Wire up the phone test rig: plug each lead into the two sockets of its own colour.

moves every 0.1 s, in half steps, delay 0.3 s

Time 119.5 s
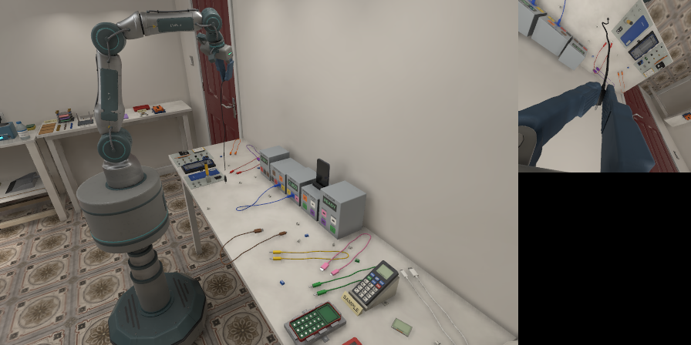C528 R464562593509593535418487556008e367510543

hold
hold
hold
hold
hold
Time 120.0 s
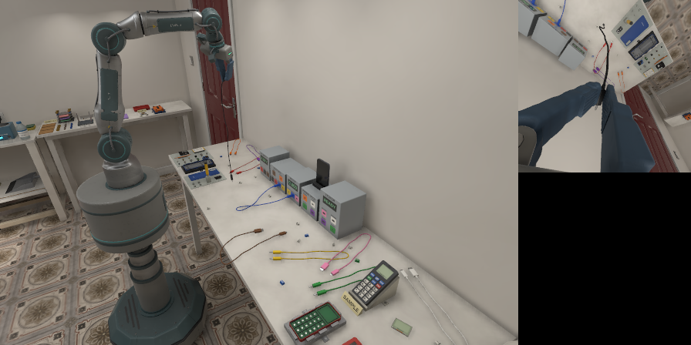C528 R464562593509593535418487556008e367510543

hold
hold
hold
hold
hold
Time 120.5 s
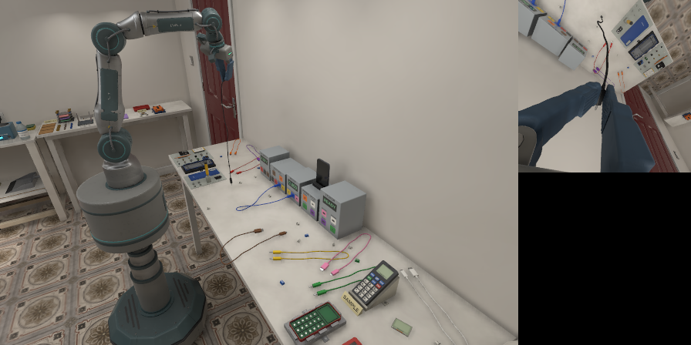C528 R464562593509593535418487556008e367510543

hold
hold
hold
hold
hold
